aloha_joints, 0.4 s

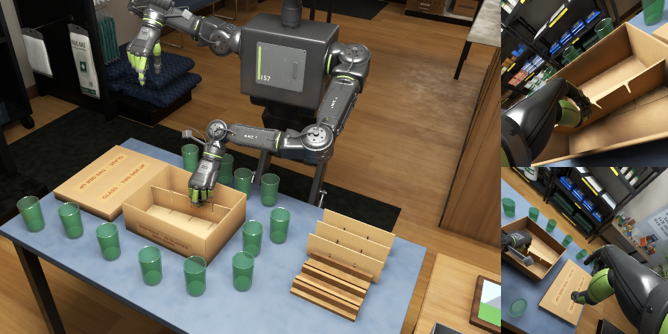R joints 7 102 29 131 -84 82 -134, 371 -322 403, 0 0 -100, 100 0 0, 43, tips 15 7 125, 16 86 126, 6 44 74, -10 40 66, -21 39 60. L joints 67 0 -93 88 25 -86 93, 488 -112 81, 6 -1 -100, -100 -1 -6, 0, tips 15 -40 124, 24 -53 126, 7 -53 124, -10 -43 56, -22 -42 51. Torso joints 467. Base. Camera 1390 402 981, -75 -29 -60, -38 92 3
[1.165, 0.001, -1.621, 1.532, 0.440, -1.504, 1.617, 0.00, 0.015, -0.040, 0.124, 0.024, -0.053, 0.126, 0.007, -0.053, 0.124, -0.010, -0.043, 0.056, -0.022, -0.042, 0.051, 0.117, 1.775, 0.510, 2.282, -1.474, 1.425, -2.337, 0.44, 0.015, 0.007, 0.125, 0.016, 0.086, 0.126, 0.006, 0.044, 0.074, -0.010, 0.040, 0.066, -0.021, 0.039, 0.060, 0.467, 0.000, 0.000, 0.000]

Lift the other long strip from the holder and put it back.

[1.168, 0.025, -1.626, 1.548, 0.442, -1.451, 1.570, 0.00, 0.016, -0.051, 0.119, 0.022, -0.046, 0.123, 0.006, -0.049, 0.122, -0.010, -0.043, 0.056, -0.021, -0.041, 0.051, 0.118, 1.774, 0.509, 2.283, -1.475, 1.427, -2.338, 0.44, 0.015, 0.008, 0.125, 0.016, 0.087, 0.126, 0.006, 0.044, 0.074, -0.010, 0.040, 0.067, -0.021, 0.039, 0.060, 0.467, 0.000, 0.000, 0.000]
